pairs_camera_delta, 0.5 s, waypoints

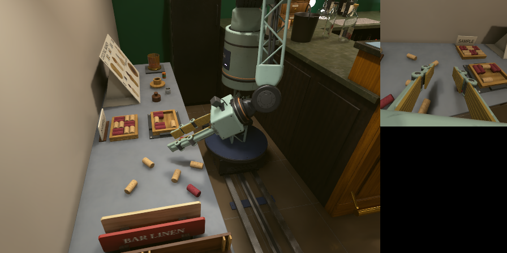R -48 46 851, -83 39 39, 10 -59 80, 60. Base. Camera 625, -1 -81 -58

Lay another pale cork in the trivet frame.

position x=+8 y=+68 z=-70 rotation rx=-0.9 ry=+4.0 rz=+3.4 | base forward=+0 left=+0 turn_left=+0.0
